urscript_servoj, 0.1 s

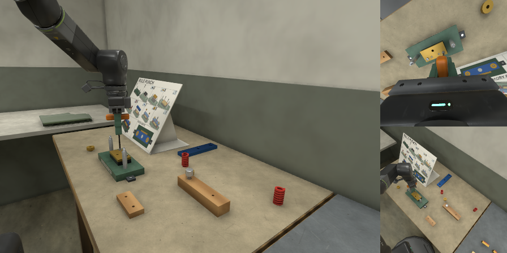R joints -59 41 79 0 60 -116, 390 422 118, 0 0 -100, 10 100 0, 16. Torso joints 485. Base. Camera 330 -331 342, 38 88 -28, 92 -39 2
servoj([-1.0273, 0.7090, 1.3801, -0.0001, 1.0516, -2.0178])
rq_move(217)
set_torso([0.485])
set_base([0.000, 0.000, 0.0000])

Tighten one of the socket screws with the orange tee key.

servoj([-1.0266, 0.7134, 1.3814, -0.0002, 1.0454, -2.0181])
rq_move(255)
set_base([0.000, 0.000, -0.0001])
